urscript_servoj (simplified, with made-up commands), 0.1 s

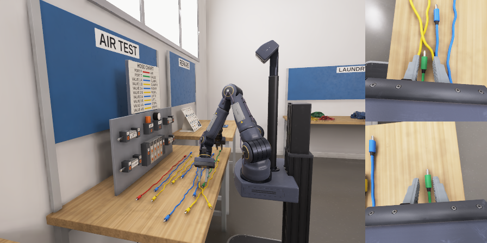R joints -4 28 -38 123 -81 31 135, 334 -481 33, -1 -57 -82, -100 0 1, 26. L joints -61 52 -47 126 -24 39 133, 334 208 37, 0 57 -82, 100 0 0, 26. Torso joints 468. Base. Camera 98 1299 511, 30 -95 -14, -96 -29 -3
right: servoj([-0.0682, 0.4962, -0.6565, 2.1424, -1.4085, 0.5494, 2.3583])
right: rq_move(194)
left: servoj([-1.0702, 0.9023, -0.8177, 2.1953, -0.4242, 0.6846, 2.3159])
left: rq_move(194)
set_torso([0.468])
set_base([0.000, 0.000, 0.0000])

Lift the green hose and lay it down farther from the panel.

right: servoj([-0.1294, 0.4252, -0.6021, 2.0998, -1.2425, 0.6780, 2.2046])
left: servoj([-1.0457, 0.8162, -0.8726, 2.1351, -0.4617, 0.7717, 2.2282])
set_base([0.000, 0.000, 0.0001])
